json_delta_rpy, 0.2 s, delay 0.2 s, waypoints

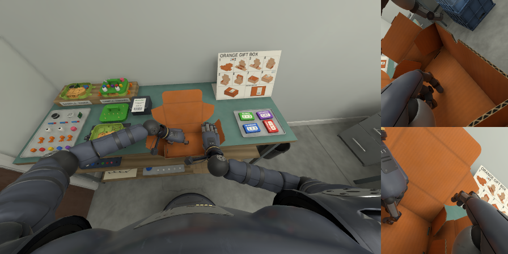R 416 -110 91, 38 -2 -93, 92 -6 38, 96, tips 15 -34 108, 21 128 109, 4 129 109, -12 129 106, -30 123 85. L 456 26 12, 18 -2 -98, 11 99 0, 43, tips 15 -7 119, 15 -86 119, 6 -44 74, -10 -40 66, -22 -39 59. Base. Head -6 56. Camera 119 -7 670, 56 -6 -83, -10 -99 0

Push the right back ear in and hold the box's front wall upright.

{"right": {"position": {"x": 6.5, "y": 0.7, "z": -11.5}, "rotation": {"roll": 0.1, "pitch": 0.2, "yaw": 0.0}, "thumb": {"thumb_x": -0.5, "thumb_y": 0.8, "thumb_z": 0.8}, "index": {"index_x": 0.0, "index_y": -0.2, "index_z": 0.1}, "middle": {"middle_x": 0.0, "middle_y": -1.5, "middle_z": 1.1}, "ring": {"ring_x": 0.0, "ring_y": -2.8, "ring_z": 2.3}, "little": {"little_x": 0.7, "little_y": -0.9, "little_z": 2.0}}, "left": {"position": {"x": -0.7, "y": 1.8, "z": -7.8}, "rotation": {"roll": 0.9, "pitch": 0.3, "yaw": 0.1}, "grip": 0.48, "thumb": {"thumb_x": 0.5, "thumb_y": 1.4, "thumb_z": 0.3}, "index": {"index_x": 1.2, "index_y": -3.9, "index_z": 0.7}, "middle": {"middle_x": 0.0, "middle_y": 0.0, "middle_z": 0.5}, "ring": {"ring_x": 0.0, "ring_y": 0.0, "ring_z": 0.1}, "little": {"little_x": 0.5, "little_y": 0.0, "little_z": 0.3}}, "base": {"forward": 0.2, "left": 0.0, "turn_left": 0.0}}
